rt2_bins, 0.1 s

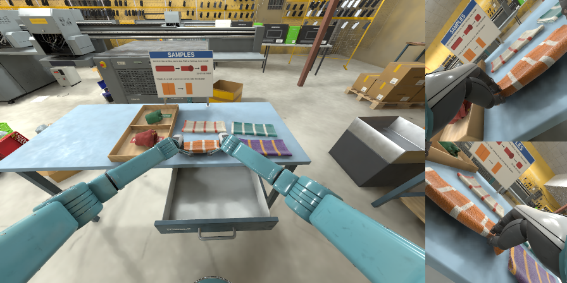R 683 -50 855, 27 1 -96, 96 6 27, 2, tips 15 34 125, 21 52 126, 4 51 126. L 670 163 855, 27 2 -96, -96 -6 -27, 1, tips 15 -34 125, 21 -50 125, 4 -50 125. Base. Head 0 42. Camera 147 0 1383, 74 0 -67, 0 -100 0

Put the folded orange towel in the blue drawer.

0 121 122 131 128 128 128 255 128 128 128 128 128 128 128 128 128 123 123 131 128 128 128 255 128 128 128 128 128 128 128 128 128 128 128 128 128 128
